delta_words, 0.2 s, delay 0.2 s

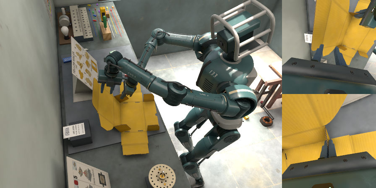R -99 1073 945, -45 89 -4, -9 0 100, 2. L -158 844 782, -25 97 -1, 96 25 12, 36. Base. Camera 1148, 1 74 67, 100 -2 0

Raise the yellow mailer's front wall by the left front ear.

R near 1 tipaway 0 close 2 L right 42 up 4 near 12 tipaway 5 ccw 7 tipleft 3 B500500500
